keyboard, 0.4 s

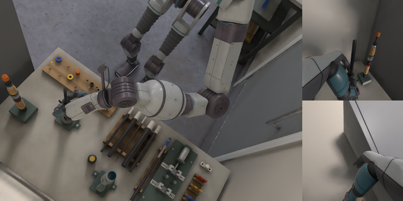R -150 474 576, 21 43 -88, -91 -25 -34, 119, tips 21 -14 152, 30 130 154, 6 130 155. L -68 1001 335, -47 80 36, 64 3 77, 15, tips 27 -33 134, 26 -80 135, 9 -56 79. Camera 1957, 23 91 34, 97 -25 0

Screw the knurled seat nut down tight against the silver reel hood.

L> d18 r5 s12 q1 z11 thumb -1 7 0 index -1 -10 1 middle 0 2 8
